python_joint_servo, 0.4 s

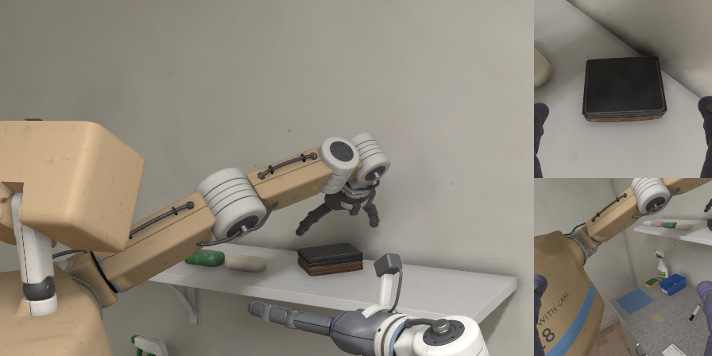R joints 114 52 -111 104 20 58 -144, 326 -87 171, -33 94 -7, 91 30 -28, 126, tips 0 -74 146, 0 74 147. L joints 117 -1 128 33 3 76 -16, 544 557 101, -2 74 -68, 100 2 0, 126, tips 0 74 146, 0 -74 147. Torso joints 766. Camera 87 -1043 525, 19 96 -19, 98 -21 -6
right.servo_j([1.997, 0.910, -1.945, 1.822, 0.355, 1.014, -2.520])
right.gripper.move(0.126)
right.move_thumb(0.000, -0.074, 0.146)
right.move_index(0.000, 0.074, 0.147)
left.servo_j([2.034, -0.020, 2.242, 0.574, 0.058, 1.333, -0.276])
left.gripper.move(0.126)
left.move_thumb(0.000, 0.074, 0.146)
left.move_index(0.000, -0.074, 0.147)
torso.move(0.766)

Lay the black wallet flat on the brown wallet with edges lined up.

left.servo_j([2.061, -0.077, 2.256, 0.557, 0.054, 1.414, -0.261])
